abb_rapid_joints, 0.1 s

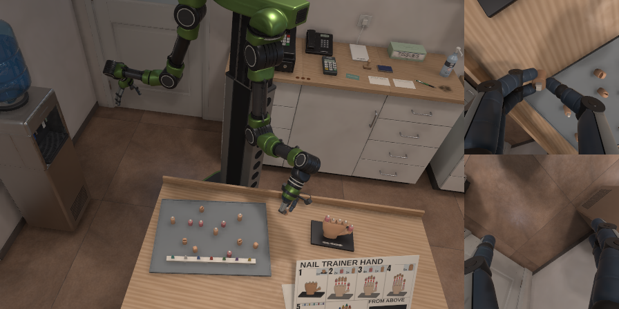R joints 59 12 79 -36 -111 -66, 248 -611 864, 0 0 -100, 100 0 0, 126, tips 0 -75 146, 12 74 147, -12 74 147. L joints 75 1 115 37 -98 122, 247 585 995, -1 0 -100, 100 10 -1, 9, tips 0 13 144, 12 -14 146, -12 -14 146. Torso joints 735. Base. Camera 1062 1015 2182, -52 -48 -71, -72 69 6
T_ROB_R: MoveAbsJ [58.6,11.9,79.3,-35.9,-110.5,-65.7], vmax, fine, tool0;
T_ROB_R: g_MoveTo 126.1;
T_ROB_R: Set_thumb [0.0,-74.8,145.6];
T_ROB_R: Set_index [11.5,73.6,146.7];
T_ROB_R: Set_middle [-11.5,73.6,146.7];
T_ROB_L: MoveAbsJ [74.9,1.3,114.6,37.2,-97.7,121.9], vmax, fine, tool0;
T_ROB_L: g_MoveTo 9.2;
T_ROB_L: Set_thumb [0.0,12.6,144.2];
T_ROB_L: Set_index [11.5,-13.8,145.8];
T_ROB_L: Set_middle [-11.5,-13.5,145.7];
Set_torso [735.3];
Set_base [0.0,0.0,0.0];

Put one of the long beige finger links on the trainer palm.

T_ROB_L: MoveAbsJ [82.3,10.4,111.6,35.3,-101.3,128.5], vmax, fine, tool0;
T_ROB_L: g_MoveTo 0.0;
T_ROB_L: Set_thumb [0.0,-1.4,137.2];
T_ROB_L: Set_index [11.5,-1.8,140.8];
T_ROB_L: Set_middle [-11.5,-1.6,141.8];
Set_base [0.0,-0.1,0.0];
